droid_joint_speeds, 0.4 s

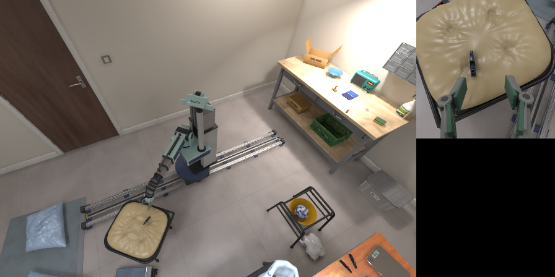R joints -34 87 59 59 -13 -55 -159, 652 360 663, 55 15 -82, 29 -96 2, 60. Torso joints 386. Base. Camera 503 1117 2321, -34 -51 -79, -83 56 0

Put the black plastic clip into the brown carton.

[-0.05, 0.00, 0.008, 0.008, -0.02, 0.01, 0.01, 0.38, 0.000, 0.000, 0.000, 0.000]
